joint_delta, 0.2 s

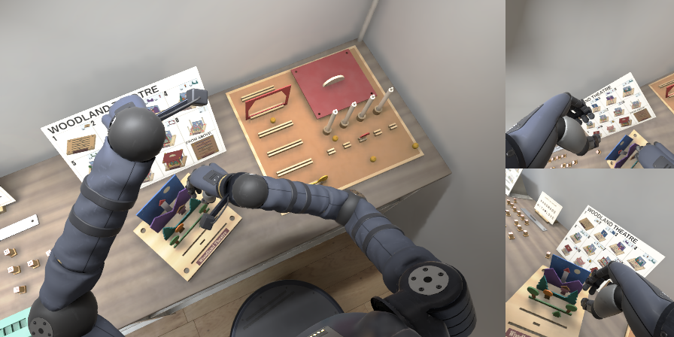R joints 40 14 -41 114 24 -91 44, 523 2 196, 2 24 -97, 97 22 8, 12, tips 14 33 125, 24 60 125, 6 60 125, -10 41 66, -21 38 59. L joints 98 13 -62 79 58 -103 56, 609 25 446, 0 0 -100, -100 0 0, 30, tips 15 -24 124, 21 -69 126, 4 -69 125, -12 -70 122, -27 -72 109. Torso joints 787. Base. Camera 249 27 1083, 28 -19 -94, -56 -83 0

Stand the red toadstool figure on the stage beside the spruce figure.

R494513507510506495499504t501498500i500503500m500503500r500500500l501500500 L500499500500500500500499t500500500i500500500m500500500r500500500l500500500 B500500500
